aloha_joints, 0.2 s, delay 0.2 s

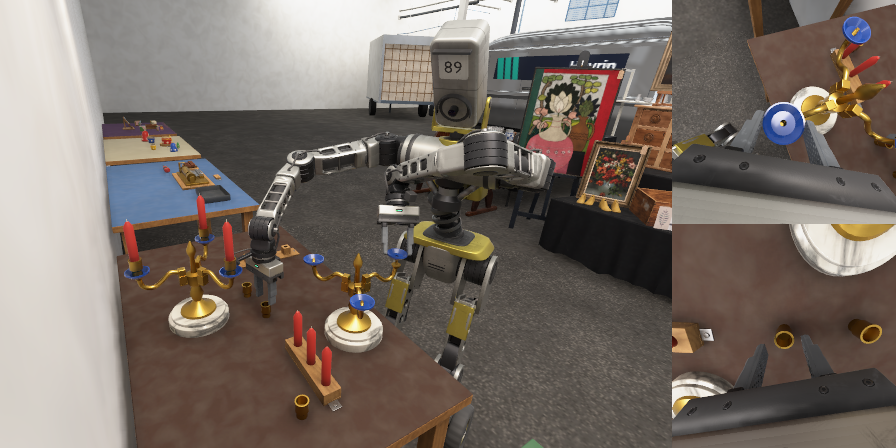R joints 80 40 -104 63 -88 68 -149, 538 -311 829, 0 0 -100, -13 -99 0, 48. L joints 108 -9 -107 113 85 -95 -25, 317 -24 981, 44 31 -85, 58 -82 0, 55. Torso joints 437. Base. Camera 1133 344 1418, -75 -53 -38, -59 81 4
[1.879, -0.161, -1.865, 1.965, 1.488, -1.650, -0.436, 0.50, 1.393, 0.705, -1.814, 1.108, -1.531, 1.187, -2.604, 0.43, 0.437, 0.000, 0.000, 0.000]

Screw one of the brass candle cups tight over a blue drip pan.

[1.864, -0.169, -1.885, 1.961, 1.470, -1.640, -0.427, 0.45, 1.393, 0.705, -1.814, 1.108, -1.531, 1.187, -2.604, 0.43, 0.437, 0.000, 0.000, 0.000]
